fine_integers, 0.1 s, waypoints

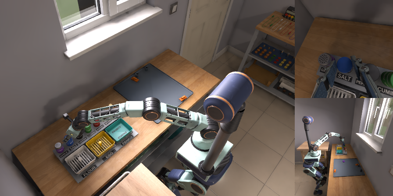R 636 531 127, 46 25 -85, 46 -89 -1, 43. Base. Camera -187 792 1364, 42 -50 -76, -74 -67 4
63644,53071,12688,-28168,-6773,-7913,4263,0,0,0

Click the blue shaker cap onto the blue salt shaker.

63651,53073,13493,-28307,-6837,-7623,3347,-34,35,-2
